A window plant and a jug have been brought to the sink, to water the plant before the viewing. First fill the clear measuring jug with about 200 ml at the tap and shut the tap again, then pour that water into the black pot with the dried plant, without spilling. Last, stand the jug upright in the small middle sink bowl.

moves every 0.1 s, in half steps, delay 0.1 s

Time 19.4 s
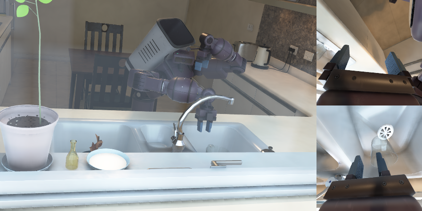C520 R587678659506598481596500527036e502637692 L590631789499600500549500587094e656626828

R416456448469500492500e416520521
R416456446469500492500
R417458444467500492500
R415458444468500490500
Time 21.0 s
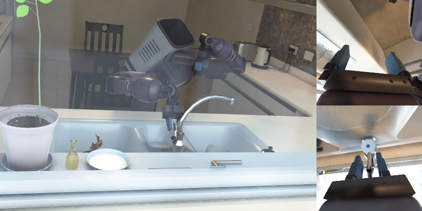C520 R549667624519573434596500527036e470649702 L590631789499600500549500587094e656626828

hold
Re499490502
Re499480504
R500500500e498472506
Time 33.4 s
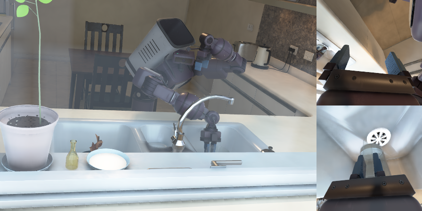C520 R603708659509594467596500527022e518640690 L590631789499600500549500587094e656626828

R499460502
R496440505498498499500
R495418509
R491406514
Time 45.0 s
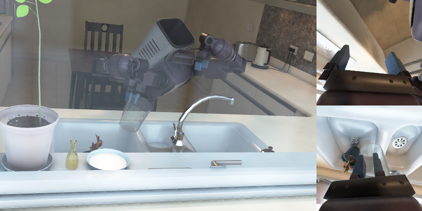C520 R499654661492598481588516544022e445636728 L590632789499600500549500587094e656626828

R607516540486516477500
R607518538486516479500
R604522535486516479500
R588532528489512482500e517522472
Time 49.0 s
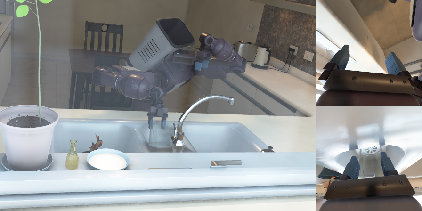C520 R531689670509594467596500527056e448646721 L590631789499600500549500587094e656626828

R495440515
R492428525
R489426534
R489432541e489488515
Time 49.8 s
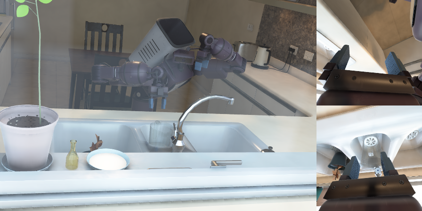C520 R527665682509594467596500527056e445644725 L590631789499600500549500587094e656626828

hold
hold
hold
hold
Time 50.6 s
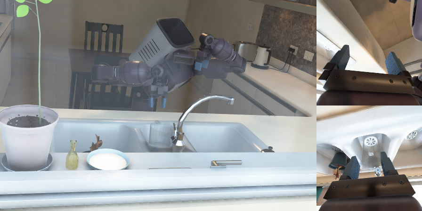C520 R527665682509594467596500527056e444644725 L590631789499600500549500587094e656626828

hold
hold
hold
hold
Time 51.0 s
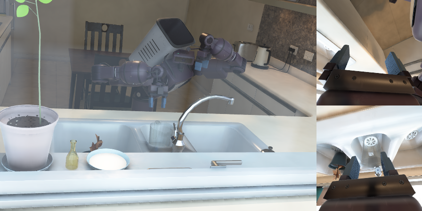C520 R527665682509594467596500527056e445644725 L590631789499600500549500587094e656626828

hold
hold
hold
hold
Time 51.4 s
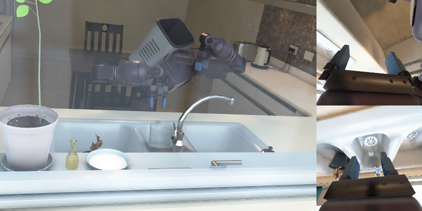C520 R527665682509594467596500527056e445644725 L590631789499600500549500587094e656626828

done
